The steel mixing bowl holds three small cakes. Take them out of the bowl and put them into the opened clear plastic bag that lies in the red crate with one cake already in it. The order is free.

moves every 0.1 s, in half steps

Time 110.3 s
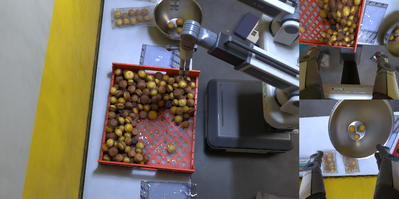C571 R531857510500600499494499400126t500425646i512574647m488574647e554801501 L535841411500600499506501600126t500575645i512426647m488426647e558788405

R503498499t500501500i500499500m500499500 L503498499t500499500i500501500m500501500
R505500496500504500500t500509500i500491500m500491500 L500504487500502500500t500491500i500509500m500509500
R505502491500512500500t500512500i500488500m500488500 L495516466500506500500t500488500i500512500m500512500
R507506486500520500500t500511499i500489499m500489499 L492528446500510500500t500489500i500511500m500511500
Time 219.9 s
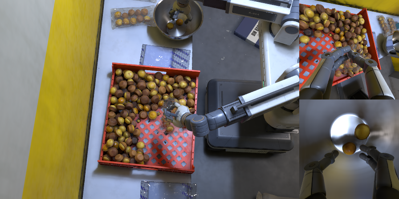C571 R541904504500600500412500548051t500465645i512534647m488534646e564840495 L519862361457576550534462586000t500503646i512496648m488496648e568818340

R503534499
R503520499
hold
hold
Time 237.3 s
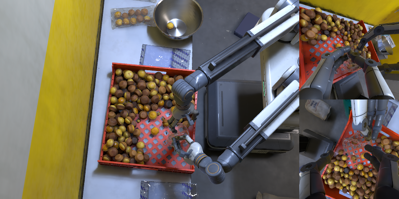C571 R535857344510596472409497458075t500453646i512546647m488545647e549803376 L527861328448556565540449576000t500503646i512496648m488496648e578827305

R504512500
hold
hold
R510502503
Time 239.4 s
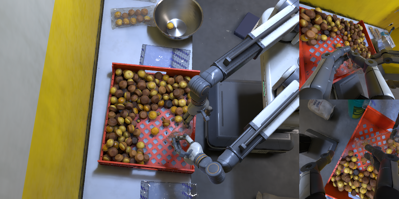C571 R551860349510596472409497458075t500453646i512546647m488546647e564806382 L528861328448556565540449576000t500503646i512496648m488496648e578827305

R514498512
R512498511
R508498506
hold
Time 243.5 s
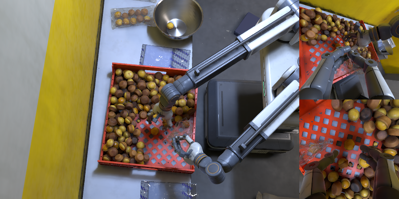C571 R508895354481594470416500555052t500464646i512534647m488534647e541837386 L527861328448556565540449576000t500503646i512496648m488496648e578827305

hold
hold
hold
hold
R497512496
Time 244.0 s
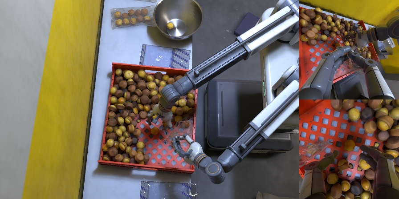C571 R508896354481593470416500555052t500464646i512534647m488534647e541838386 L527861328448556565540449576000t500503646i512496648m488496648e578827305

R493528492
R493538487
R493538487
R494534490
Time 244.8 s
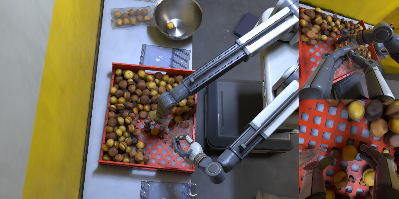C571 R505908350481593470416500555052t500464646i512534647m488534647e538848382 L527861328448556565540449576000t500503646i512496648m488496648e578827305

R501498503
Rt500504500i500495500m500496500
Rt500510500m500495500
Rt500505500i500495500m500495500
Rt500505500i500494500m500495500
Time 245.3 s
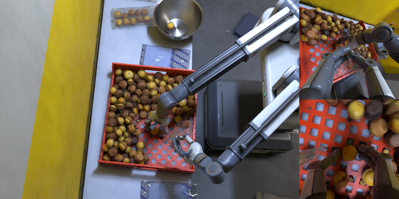C571 R505908350480593470416500555041t500471646i512530647m488530647e538848382 L527861328448556565540449576000t500503646i512496648m488496648e578827305

Rt500504500i500494500m500495500
Rt500501500i500499500m500499500
Rt500503499i500498499m500498499
Rt500501500i500498500m500498500
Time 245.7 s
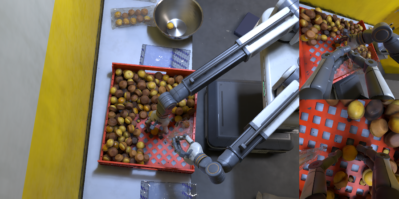C571 R505908350481593470416500555035t500474645i512526647m488526646e538848382 L527861328448556565540449576000t500503646i512496648m488496648e578827305

Rt500503500i500497500
Rt500502500i500498500
Rm500499500
Rt500502500i500498500m500499500
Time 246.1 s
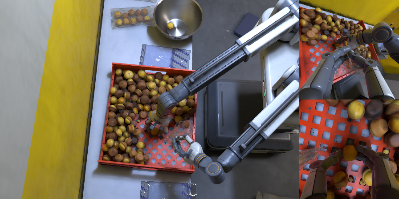C571 R505908350481593470416500555031t500476645i512524647m488525647e538848382 L527861328448556565540449576000t500503646i512496648m488496648e578827305

Rt500501500
hold
R502494501t500501500m500499500
R503484504
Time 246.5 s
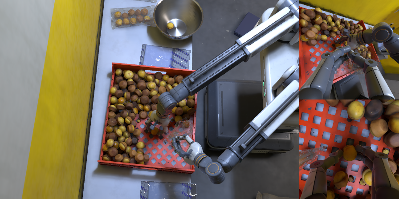C571 R505908350481593470416500555029t500477645i512522647m488524647e538848382 L527861328448556565540449576000t500503646i512496648m488496648e578827305

R504472505499502502500
R505462507
R505456507
R504454509
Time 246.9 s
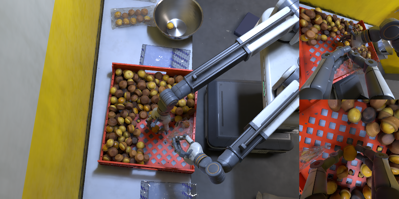C571 R506900351480593470417500556029t500477646i512522647m488524647e540842383 L527861328448556565540449576000t500503646i512496648m488496648e578827305

R503458508
R502474505
R504490502
hold
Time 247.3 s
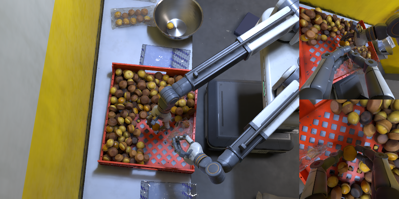C571 R506896352480593470417500556029t500477646i512522647m488524647e540838384 L527861328448556565540449576000t500503646i512496648m488496648e578827305

hold
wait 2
R502478510500496500500
R504458518502492501500
R506438528502488501500
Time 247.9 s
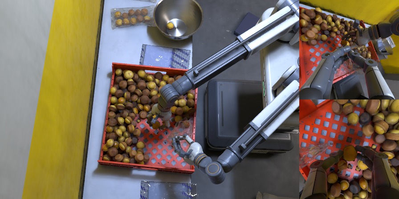C571 R507892354480593470415499553029t500477646i512522647m488524647e540834385 L527861328448556565540449576000t500503646i512496648m488496648e578827305

R508428531502486501500
R508418536502484501500
R509416534503484499500
R514414530503480499500
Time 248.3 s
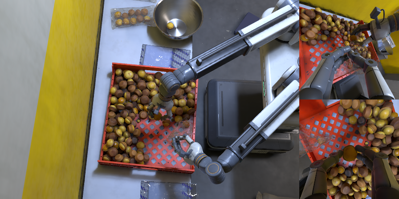C571 R509876360483594469410498543029t500477646i512522647m488524647e541820392 L527861328448556565540449576000t500503646i512496648m488496648e578827305

R517412524502478501500
R520410517502476501500
R525410509504474500500
R530412498504470500500
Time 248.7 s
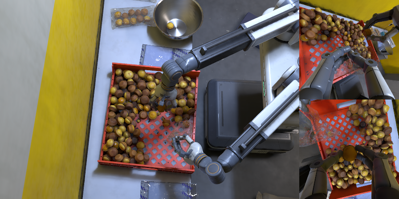C571 R513858364488594469404497527029t500477646i512522647m488524647e542805395 L527861328448556565540449576000t500503646i512496648m488496648e578827305

R533416488504468500500
R541426474504466500500
R547440461504468502500
R551464445502472501500
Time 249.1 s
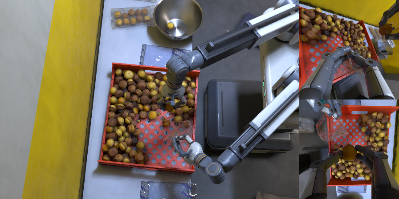C571 R521842359494595470400495503029t500477646i512522647m488524647e545791390 L527861328448556565540449576000t500503646i512496648m488496648e578827305

R551486437502476501500
R546502438503482499500
R539510448503486499500
R528510460500490500500
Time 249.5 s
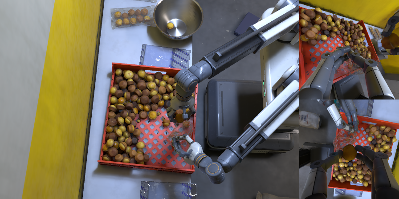C571 R530842347498596471401495490029t500477646i512522647m488524647e551791378 L527861328448556565540449576000t500503646i512496648m488496648e578827305

R521506473
R511502488500498500500
R505498498
hold
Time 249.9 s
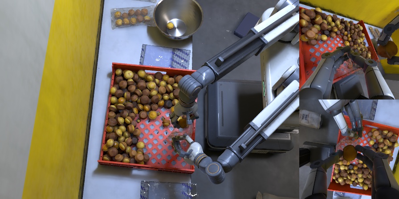C571 R533843342499596471401495486029t500477646i512522647m488524647e553792375 L527861328448556565540449576000t500503646i512496648m488496648e578827305

hold
hold
R502506501
R504516500
R504520500
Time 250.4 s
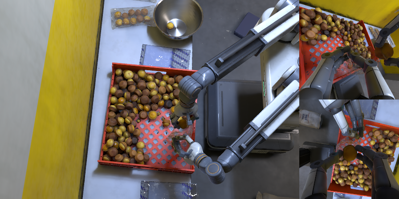C571 R534846342499596471401495486029t500477646i512522647m488524647e553793375 L527861328448556565540449576000t500503646i512496648m488496648e578827305

R504516500497500501500
R503510499
hold
hold
R503496504
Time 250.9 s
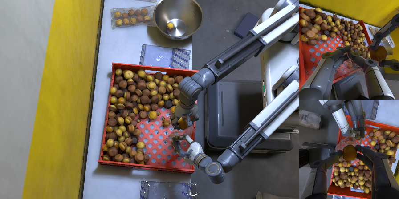C571 R534848341499595470401495486029t500477646i512522647m488524647e553796375 L527861328448556565540449576000t500503646i512496648m488496648e578827305

hold
hold
hold
Rt500497500i500503500m500502500
Rt500492500i500508500m500507500
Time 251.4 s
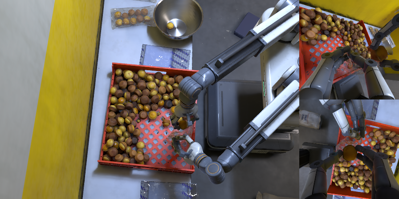C571 R534848342499595470401495486032t500475646i512524647m488525647e553796375 L527861328448556565540449576000t500503646i512496648m488496648e578827305

Rt500489500i500511500m500510500
Rt500491500
hold
hold
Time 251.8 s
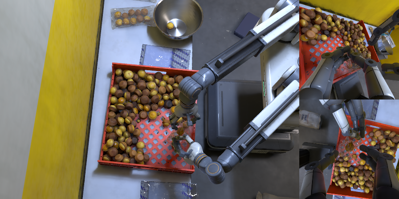C571 R534848342499595470401495486051t500465646i512533647m488534647e553796375 L527861328448556565540449576000t500503646i512496648m488496648e578827305

hold
hold
hold
hold
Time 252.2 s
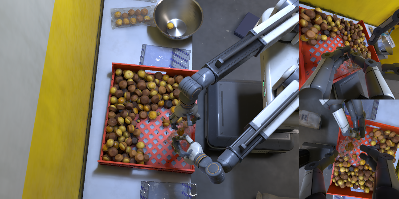C571 R534848342499595470401495486051t500465646i512534647m488534647e553796375 L527861328448556565540449576000t500503646i512496648m488496648e578827305

hold
hold
hold
hold
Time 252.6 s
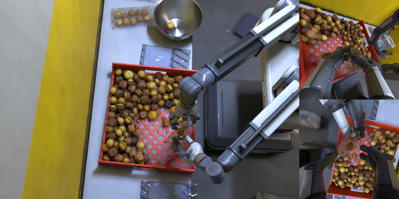C571 R534848342499595470401495486051t500465646i512534647m488534647e553796375 L527861328448556565540449576000t500503646i512496648m488496648e578827305

hold
hold
hold
hold
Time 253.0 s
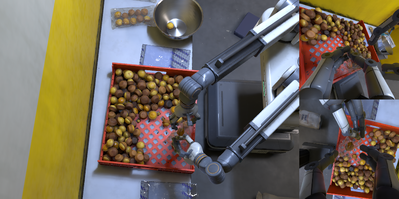C571 R534848342499595470401495486051t500465646i512534647m488534647e553796375 L527861328448556565540449576000t500503646i512496648m488496648e578827305

hold
hold
hold
hold
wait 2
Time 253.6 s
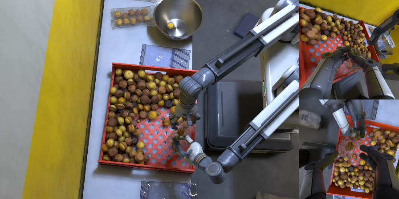C571 R534848342499595470401495486051t500465646i512534647m488534647e553796375 L527861328448556565540449576000t500503646i512496648m488496648e578827305

hold
hold
hold
hold
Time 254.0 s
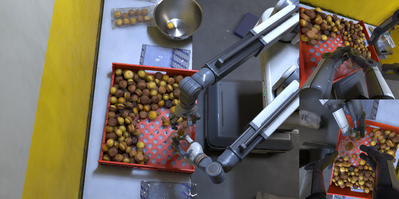C571 R534848342499595470401495486051t500465646i512534647m488534647e553796375 L527861328448556565540449576000t500503646i512496648m488496648e578827305

hold
hold
hold
hold
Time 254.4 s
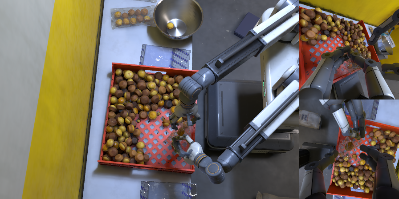C571 R534848342499595470401495486051t500465646i512534647m488534647e553796375 L527861328448556565540449576000t500503646i512496648m488496648e578827305

hold
hold
hold
hold
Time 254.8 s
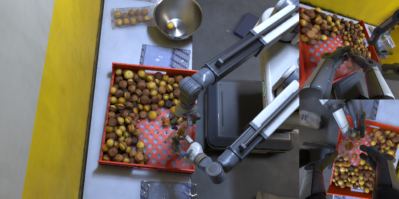C571 R534848342499595470401495486051t500465646i512534647m488534647e553796375 L527861328448556565540449576000t500503646i512496648m488496648e578827305

hold
hold
hold
hold
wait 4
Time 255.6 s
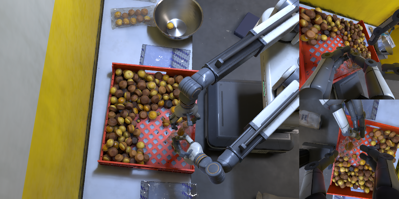C571 R534848342499595470401495486051t500465646i512534647m488534647e553796375 L527861328448556565540449576000t500503646i512496648m488496648e578827305

hold
hold
hold
hold
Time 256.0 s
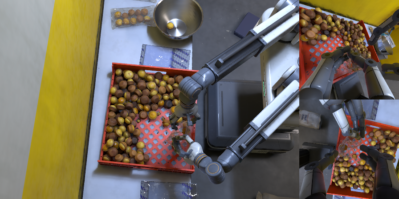C571 R534848342499595470401495486051t500465646i512534647m488534647e553796375 L527861328448556565540449576000t500503646i512496648m488496648e578827305

hold
hold
hold
hold
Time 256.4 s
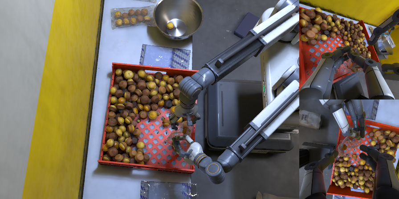C571 R534848342499595470401495486051t500465646i512534647m488534647e553796375 L527861328448556565540449576000t500503646i512496648m488496648e578827305

hold
hold
hold
hold
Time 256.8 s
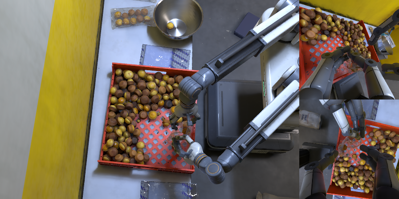C571 R534848342499595470401495486051t500465646i512534647m488534647e553796375 L527861328448556565540449576000t500503646i512496648m488496648e578827305

hold
hold
hold
hold
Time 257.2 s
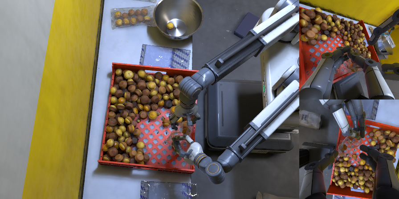C571 R534848342499595470401495486051t500465646i512534647m488534647e553796375 L527861328448556565540449576000t500503646i512496648m488496648e578827305

hold
hold
hold
hold
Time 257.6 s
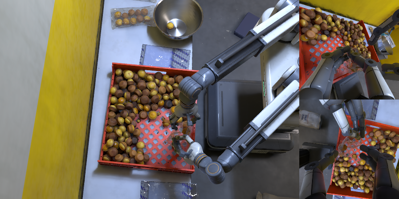C571 R534848342499595470401495486051t500465646i512534647m488534647e553796375 L527861328448556565540449576000t500503646i512496648m488496648e578827305

hold
hold
hold
hold
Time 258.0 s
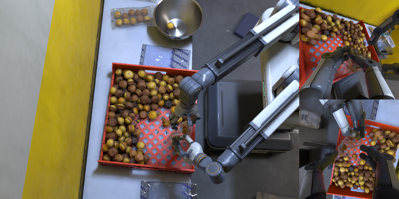C571 R534848342499595470401495486051t500465646i512534647m488534647e553796375 L527861328448556565540449576000t500503646i512496648m488496648e578827305

hold
hold
hold
hold
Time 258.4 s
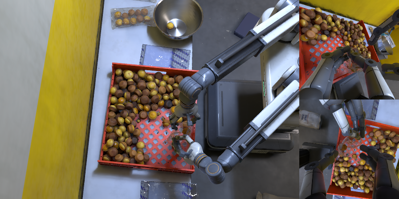C571 R534848342499595470401495486051t500465646i512534647m488534647e553796375 L527861328448556565540449576000t500503646i512496648m488496648e578827305

hold
hold
hold
hold
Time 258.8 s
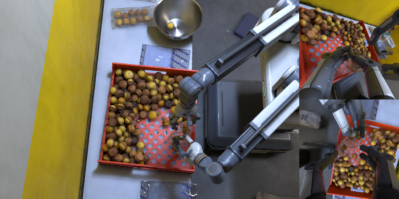C571 R534848342499595470401495486051t500465646i512534647m488534647e553796375 L527861328448556565540449576000t500503646i512496648m488496648e578827305

hold
hold
hold
hold
